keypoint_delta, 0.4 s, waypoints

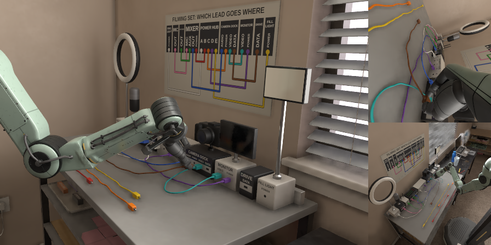R 15 350 984, 50 83 26, -36 -7 93, 5, tips 19 38 149, 21 72 150, 8 54 76, -13 51 68. Base. Camera 1217, 1 22 98, 100 -3 0

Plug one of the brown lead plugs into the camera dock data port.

R539515497484501534480502519t502515496i502486495m500500500r500500500 B500500500
